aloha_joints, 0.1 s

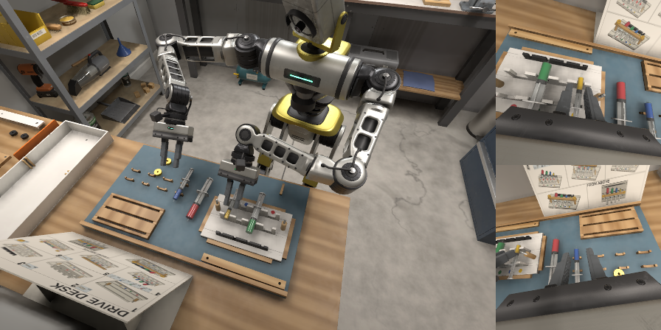R joints 75 76 -78 125 -124 51 42, 491 -257 146, 70 22 -68, 30 -95 0, 30. L joints 71 6 -83 98 -153 102 92, 493 -34 94, 68 11 -72, 16 -99 0, 22. Torso joints 355. Base. Camera 804 201 771, -53 -31 -79, -49 87 -1
[1.236, 0.097, -1.448, 1.713, -2.664, 1.772, 1.598, 0.20, 1.316, 1.321, -1.368, 2.182, -2.165, 0.892, 0.736, 0.28, 0.355, 0.000, 0.000, 0.000]

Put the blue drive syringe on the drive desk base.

[1.281, 0.335, -1.438, 1.931, -2.594, 1.649, 1.483, 0.20, 1.245, 1.249, -1.404, 2.204, -2.359, 0.947, 0.937, 0.28, 0.356, 0.000, 0.000, 0.000]
